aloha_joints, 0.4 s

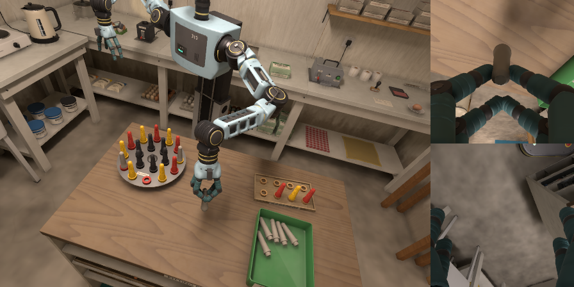R joints 28 120 -24 135 114 -77 -62, 310 -358 267, 0 0 -100, 0 100 0, 112, tips 19 -66 131, 19 66 131, -19 66 131, -19 -66 131. L joints 58 69 -57 85 -119 83 152, 532 505 168, 21 27 -94, -76 66 1, 10, tips 18 12 130, 19 -14 130, -19 -4 128, -19 5 128. Torso joints 793. Base. Camera 892 738 829, -60 -39 -70, -64 76 13
[1.015, 1.205, -0.992, 1.479, -2.078, 1.450, 2.653, 0.09, 0.018, 0.012, 0.130, 0.019, -0.014, 0.130, -0.019, -0.004, 0.128, -0.019, 0.005, 0.128, 0.488, 2.097, -0.417, 2.352, 1.995, -1.340, -1.074, 1.00, 0.019, -0.066, 0.131, 0.019, 0.066, 0.131, -0.019, 0.066, 0.131, -0.019, -0.066, 0.131, 0.793, 0.000, 0.000, 0.000]

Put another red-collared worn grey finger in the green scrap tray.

[0.865, 1.435, -1.009, 1.482, -2.165, 1.126, 2.668, 0.00, 0.018, -0.017, 0.112, 0.019, 0.028, 0.098, -0.019, 0.029, 0.100, -0.019, -0.028, 0.100, 0.485, 2.096, -0.415, 2.351, 1.993, -1.341, -1.073, 1.00, 0.019, -0.066, 0.131, 0.019, 0.066, 0.131, -0.019, 0.066, 0.131, -0.019, -0.066, 0.131, 0.793, 0.000, 0.000, 0.000]
